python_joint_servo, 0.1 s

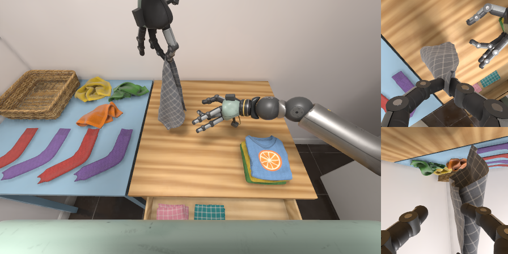R joints 42 56 -54 114 -30 6 -30, 551 -52 986, 35 87 -35, -93 37 0, 40, tips 0 -30 145, 23 102 129, 0 28 147, -23 103 129. L joints 144 11 -134 86 -53 57 -144, 567 72 1190, -1 -13 -99, -64 -76 10, 0, tips 0 10 144, 23 -87 140, 0 -7 145, -23 -88 140. Torso joints 728. Base. Head 0 54. Camera 128 -2 1444, 58 0 -82, 0 -100 0
right.servo_j([0.729, 0.977, -0.945, 1.990, -0.531, 0.103, -0.519])
right.gripper.move(0.040)
right.move_thumb(0.000, -0.030, 0.145)
right.move_index(0.023, 0.102, 0.129)
right.move_middle(0.000, 0.028, 0.147)
right.move_ring(-0.023, 0.103, 0.129)
left.servo_j([2.512, 0.189, -2.344, 1.498, -0.920, 0.996, -2.508])
left.gripper.move(0.000)
left.move_thumb(0.000, 0.010, 0.144)
left.move_index(0.023, -0.087, 0.140)
left.move_middle(0.000, -0.007, 0.145)
left.move_ring(-0.023, -0.088, 0.140)
torso.move(0.728)
base.move(0.000, 0.000, 0.000)
head.move(0.001, 0.950)

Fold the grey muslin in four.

right.servo_j([0.652, 0.940, -0.947, 2.087, -0.415, -0.110, -0.507])
right.move_index(0.023, 0.103, 0.129)
right.move_ring(-0.023, 0.102, 0.130)
left.move_thumb(0.000, 0.008, 0.143)
left.move_index(0.023, -0.088, 0.140)
left.move_middle(0.000, -0.004, 0.144)
head.move(0.003, 0.950)
